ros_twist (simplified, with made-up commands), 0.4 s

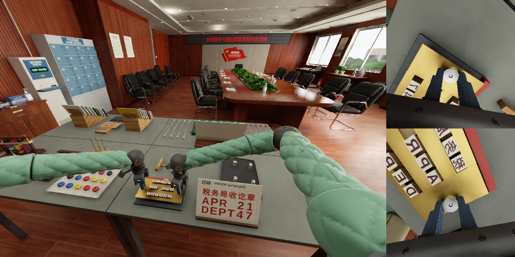R 647 -100 57, 0 0 -100, 77 -64 0, 25. L 740 105 57, 0 0 -100, 100 -4 0, 25. Camera 153 -26 730, 84 -25 -48, -28 -96 0

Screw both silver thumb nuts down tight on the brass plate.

right_twist: {linear: {x: -0.001, y: 0.000, z: 0.000}, angular: {x: 0.00, y: 0.00, z: -1.95}}
right_gripper: {position: 0.000}
left_twist: {linear: {x: -0.001, y: 0.000, z: -0.001}, angular: {x: 0.00, y: 0.00, z: -2.05}}
left_gripper: {position: 0.000}
